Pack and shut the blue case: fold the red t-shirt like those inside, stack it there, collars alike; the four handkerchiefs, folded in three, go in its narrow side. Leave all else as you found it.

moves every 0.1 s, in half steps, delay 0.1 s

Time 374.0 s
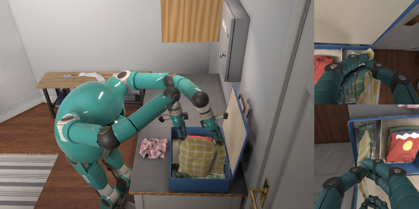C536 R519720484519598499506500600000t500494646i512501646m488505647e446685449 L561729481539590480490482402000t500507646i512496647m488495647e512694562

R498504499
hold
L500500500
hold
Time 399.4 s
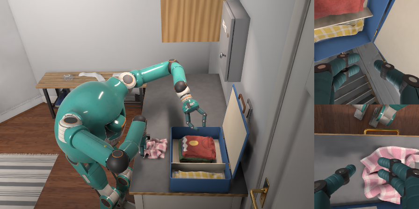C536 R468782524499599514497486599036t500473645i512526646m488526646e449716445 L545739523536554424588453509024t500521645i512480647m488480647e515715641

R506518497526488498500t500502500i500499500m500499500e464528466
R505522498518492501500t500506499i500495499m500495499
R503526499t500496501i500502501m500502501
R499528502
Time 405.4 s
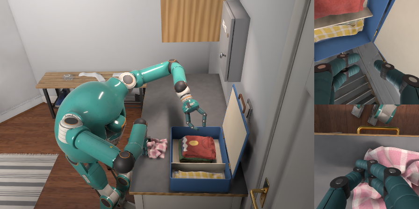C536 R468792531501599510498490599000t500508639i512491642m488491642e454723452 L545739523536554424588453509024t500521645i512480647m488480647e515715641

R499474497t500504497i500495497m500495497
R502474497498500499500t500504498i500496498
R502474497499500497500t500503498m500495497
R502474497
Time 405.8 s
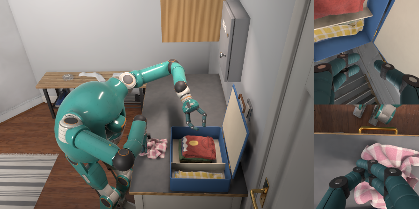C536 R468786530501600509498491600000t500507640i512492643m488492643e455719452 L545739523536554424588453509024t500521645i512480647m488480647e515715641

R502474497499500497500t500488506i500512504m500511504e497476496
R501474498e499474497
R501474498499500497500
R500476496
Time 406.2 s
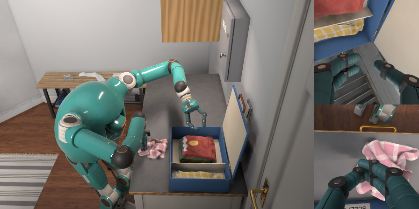C536 R469781529503600508498492600000t500506641i512494643m488495644e454714452 L545738523536554424588453509024t500521645i512480647m488480647e515715641

R500480496501500498500t500488505i500510504m500509503
hold
hold
Rt500487505
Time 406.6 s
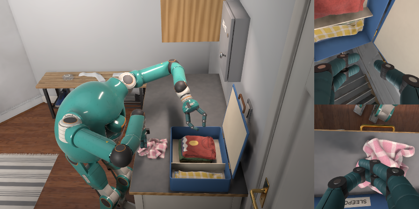C536 R469777529504600509498491600000t500506640i512495643m488496644e454712451 L545739523536554424588453509024t500521645i512480647m488480647e515715641

Rm500510504
Rt500487505i500511504
hold
Rt500487505
Ri500512505m500511505
Rt500487505
Rt500487505i500513506m500512505
hold
Rt500487505
Rt500486505m500513506
hold
Ri500514506
hold
hold
Rt500486505
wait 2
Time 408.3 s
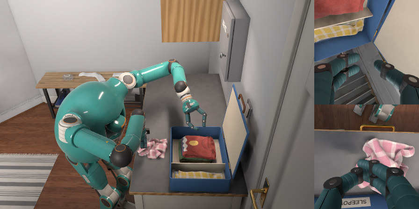C536 R469777529504600509497491600000t500503638i512493642m488493643e454712451 L545739523536554424588453509024t500521645i512480647m488480647e515715641

Rt500486504
Rt500487504
R500498504497500501500t500482505i500521508m500520507
R500494509495500502500t500469506i500534509m500534508
R500490512494500503500t500458505i500547508m500547507
R500490512494500503500t500455505i500545508m500546508
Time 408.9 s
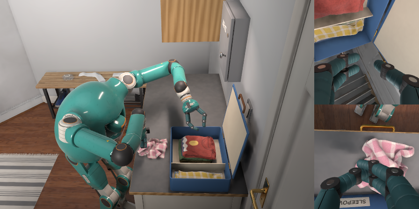C536 R469776530504600507497493600000t500501636i512492641m488492641e455711452 L545739523536554424588453509024t500521645i512480647m488480647e515715641

R500492512495500502500t500459507
R499492511496500503500t500483501i500520500m500519500
R499492511495500504500t500495501i500509499m500508499
R501492510494500503500t500500501i500504499m500503499
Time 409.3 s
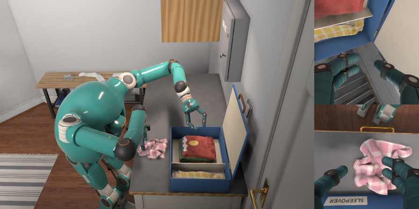C536 R469774532501600503498497600062t500458643i512536649m488537649e457709457 L545739523536554424588453509024t500521645i512480647m488480647e515715641

R501494507t500502501
Ri500499499m500499499
Rt500502501
Ri500499499
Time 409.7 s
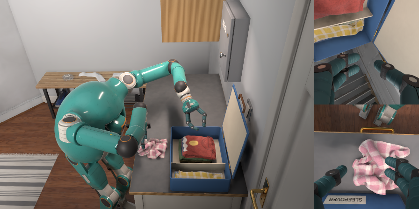C536 R469773533500600500498500600064t500458644i512539648m488539648e459708460 L545739523536554424588453509024t500521645i512480647m488480647e515715641

Rt500502501i500498499m500498499
R503500502498488499500t500510501i500490500m500490500
R508498507497474498500t500511501i500488500m500488500
R511498509495466497500t500511500i500494500m500494500
R511498509495466497500t500507499i500494498m500494498
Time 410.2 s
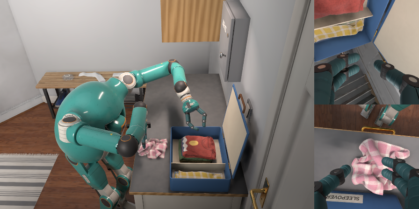C536 R469773534501600499488501599048t500466645i512532647m488532647e460707461 L545739523536554424588453509024t500521645i512480647m488480647e515715641

R510498508495466497500t500501500i500497499m500497499
R510498508495464497500t500506499i500493499m500493499
R510498508495464497500t500518495i500486497m500486497
R510498508495466497500t500502500i500499500m500499500
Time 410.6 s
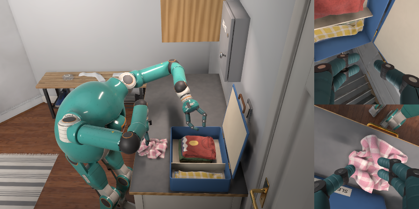C536 R472772536503600496463505593036t500472645i512526646m488526646e461707465 L545739523536554424588453509024t500521645i512480647m488480647e515715641

R509498509495466497500t500495502i500504501m500504501
R510498510494466499500
R511498509494464499500
R510498508494466499500
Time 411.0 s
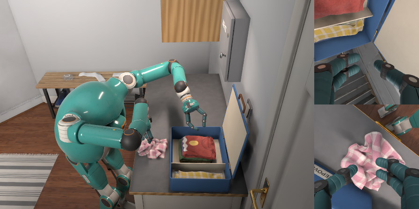C536 R474772537506600493441510580033t500474645i512524646m488524646e463706468 L545739523536554424588453509024t500521645i512480647m488480647e515715641

R510498508494466499500
R510496508493466501500e504488514
R510496508493466501500e504488514
R510498508493464501500e504490514
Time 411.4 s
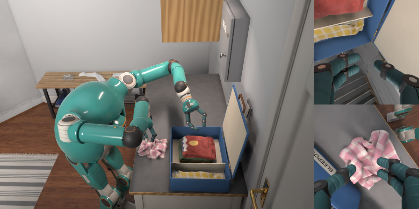C536 R476771539508599490422513562035t500473646i512525646m488526646e464704471 L545739523536554424588453509024t500521645i512480647m488480647e515715641

R510500508493466501500
R511498509493466501500
R511498509493466501500
R510498508493466501500
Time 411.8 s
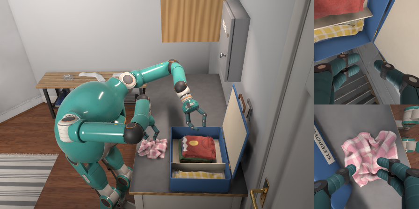C536 R479771540511599487409515538035t500473646i512525646m488526646e465703475 L545739523536554424588453509024t500521645i512480647m488480647e515715641

R512500507491466500500
R512502507491466500500
R513504505491466500500
R513504505490466501500
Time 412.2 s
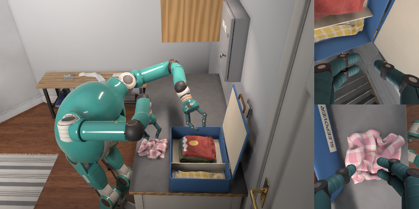C536 R481771542514598484402516513035t500473646i512525646m488526646e466702478 L545739523536554424588453509024t500521645i512480647m488480647e515715641

R515506506490466501500
R515506506490466501500
R515506506490466501500
R513504505490466501500
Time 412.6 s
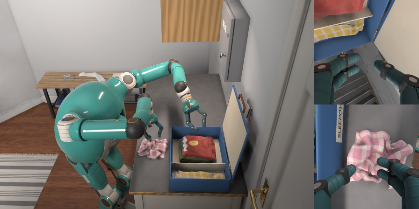C536 R484772543517597481402515487035t500473646i512525646m488526646e466702481 L545739523536554424588453509024t500521645i512480647m488480647e515715641

R513504505489468503500
R515504506489468503500
R515504506489466503500
R513506505489466503500
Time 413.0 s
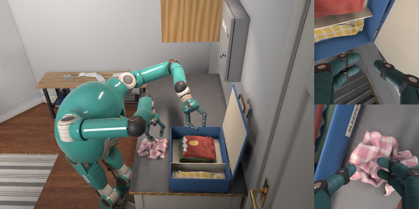C536 R487773544520595478408510462035t500473646i512525646m488526646e467702485 L545739523536554424588453509024t500521645i512480647m488480647e515715641

R513506505489468503500
R515504506489468503500e500490516
R516504504487468502500
R513504505486466504500
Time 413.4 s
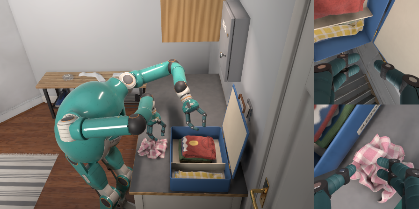C536 R491774545523594476420504440035t500473646i512525646m488526646e467701488 L545739523536554424588453509024t500521645i512480647m488480647e515715641

R513506505488466505500
R515504506488468505500
R513506505486468504500
R513506505486468504500
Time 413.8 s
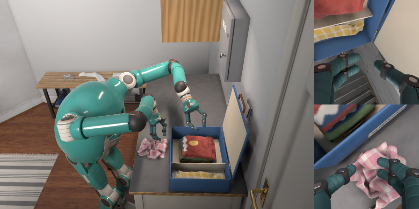C536 R494775546526593473437495422035t500473646i512525646m488526646e468700492 L545739523536554424588453509024t500521645i512480647m488480647e515715641

R510502503492480502500
R503500502497492501500
hold
hold
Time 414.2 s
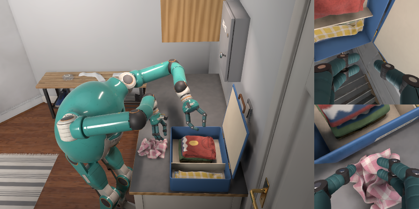C536 R496776547529591471450488414035t500473646i512525646m488526646e468700494 L545739523536554424588453509024t500521645i512480647m488480647e515715641

R500510500489500508500t500498500i500502500m500502500
R502518501477500512500
R503522502473500515500
R504520500473500515500
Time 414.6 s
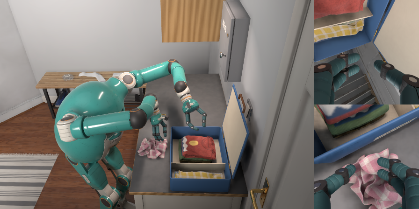C536 R496778547524590464451479415038t500472646i512527646m488527646e468701499 L545739523536554424588453509024t500521645i512480647m488480647e515715641

R504522500473502515500
R504522500476502514500
R502522501483500509500
R500522500
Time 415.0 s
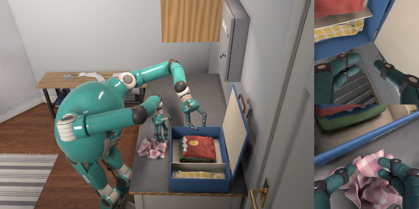C536 R496782546514584447454458422039t500471646i512527646m488527646e468707511 L545739523536554424588453509024t500521645i512480647m488480647e515715641

R498524499
R500522500
R500514500
hold
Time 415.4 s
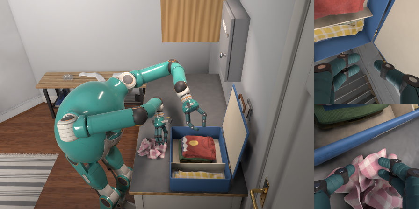C536 R496787546513582444455455423039t500471646i512527646m488527646e468710513 L545739523536554424588453508024t500521645i512480647m488480647e515715641

R500500500
hold
R500496500
R500478500
R501462503e498472499
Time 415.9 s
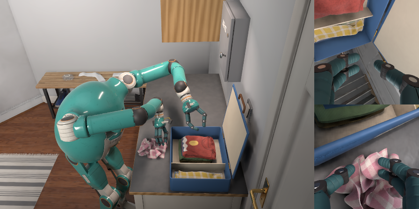C536 R496787546513582445455455423039t500471646i512527646m488527646e468710513 L545739523536554424588453509024t500521645i512480647m488480647e515715641

R498466520502500501500e496476511
R496480537504500500500
R495488545504500500500
R496486548504500500500
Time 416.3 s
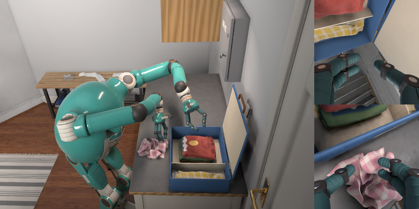C536 R496781550513583446455456422039t500471646i512527646m488527646e467707515 L545739523536554424588453508024t500521645i512480647m488480647e515715641

R494488547504500500500
R496488544504500500500
R497494526
R500498509
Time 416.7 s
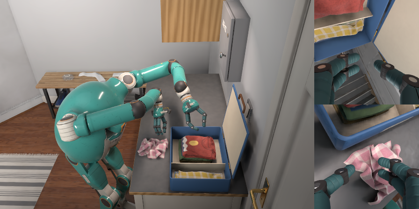C536 R495778560513585449455459421039t500471646i512527646m488527646e465707523 L545739523536554424588453509024t500521645i512480647m488480647e515715641

hold
hold
R480500498511492501500t500505500i500496500m500496500
R463498497519488504500t500506500i500495500m500495500
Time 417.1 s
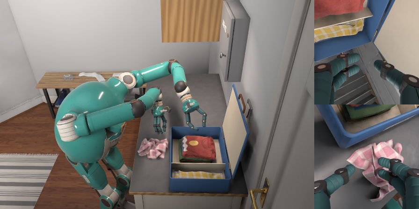C536 R495778562513585450456460420039t500471646i512527646m488527646e465707524 L545739523536554424588453509024t500521645i512480647m488480647e515715641

R456496494523486504500
R453498494524486506500t500505500i500495500m500495500e511486435
R453498494522484505500t500502500i500499500m500499500
R454498497522484505500t500510497i500493498m500493498
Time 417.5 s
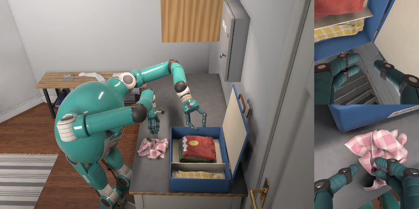C536 R485778561515593466466473410026t500478646i512522646m488522646e467704511 L545739523536554424588453508024t500521645i512480647m488480647e515715641

R456506496520482504500t500501500i500498500m500498500
R460516494519478504500t500508498i500494499m500494499
R462520495519476504500t500497501i500501501m500500501
R462520495517476503500i500501501m500501501
